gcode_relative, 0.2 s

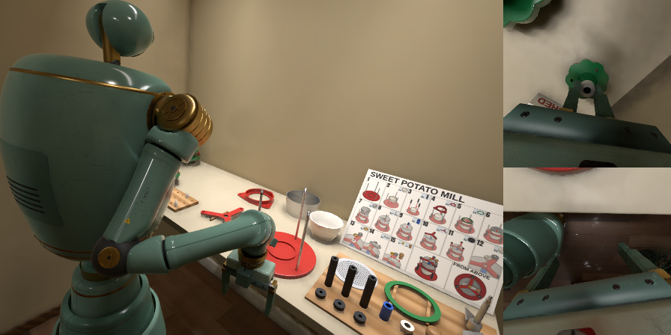R 61 -450 -1, 0 0 -100, 0 -100 0, 110. L 593 405 52, 0 0 -100, -17 99 0, 25. Base. Camera -387 -610 508, 87 37 -32, 42 -90 11

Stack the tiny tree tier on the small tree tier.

T2 G91 G1 X-4.1 Y-4.9 Z29.6 A0.0 B0.0 C0.0 S0.1
